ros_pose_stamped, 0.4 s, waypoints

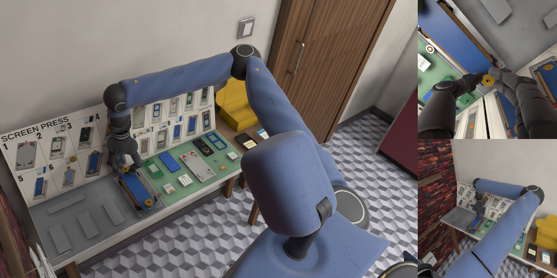R 765 -26 60, -1 0 -100, 76 65 0, 16, tips 0 -21 177, 15 11 176, -15 23 178. Base. Camera -37 348 1057, 51 -52 -69, -64 -76 9
pose: {position: {x: 0.7651, y: -0.0262, z: 0.0603}, orientation: {x: -0.418, y: -0.909, z: 0.000, w: 0.003}}
gripper: {position: 0.0159}
thumb: {thumb_x: 0.0000, thumb_y: -0.0213, thumb_z: 0.1765}
index: {index_x: 0.0152, index_y: 0.0112, index_z: 0.1762}
middle: {middle_x: -0.0152, middle_y: 0.0230, middle_z: 0.1784}
base: {forward: 0.0000, left: 0.0000, turn_left: 0.000}

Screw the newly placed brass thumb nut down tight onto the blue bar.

pose: {position: {x: 0.7691, y: -0.0294, z: 0.0608}, orientation: {x: -0.423, y: -0.906, z: 0.001, w: 0.001}}
gripper: {position: 0.0329}
thumb: {thumb_x: 0.0000, thumb_y: -0.0299, thumb_z: 0.1764}
index: {index_x: 0.0152, index_y: 0.0278, index_z: 0.1777}
middle: {middle_x: -0.0152, middle_y: 0.0303, middle_z: 0.1784}
base: {forward: 0.0000, left: -0.0001, turn_left: 0.000}
